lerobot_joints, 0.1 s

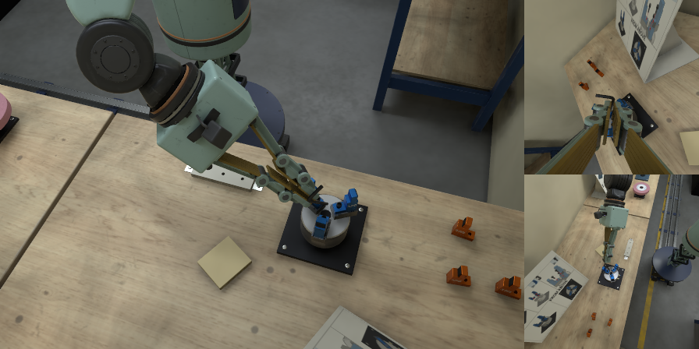R joints 70 43 110 76 42 -88, 503 -670 197, 68 5 -73, -54 -65 -54, 5. Torso joints 220. Camera 582 -992 778, -22 48 -85, 95 32 -6
{"j1.pos": 70.4, "j2.pos": 42.7, "j3.pos": 110.3, "j4.pos": 75.5, "j5.pos": 42.4, "j6.pos": -87.7, "grip.pos": 3, "t1.pos": 220.0}

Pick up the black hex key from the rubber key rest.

{"j1.pos": 69.1, "j2.pos": 42.5, "j3.pos": 108.5, "j4.pos": 69.9, "j5.pos": 41.8, "j6.pos": -101.7, "grip.pos": 0, "t1.pos": 220.0}
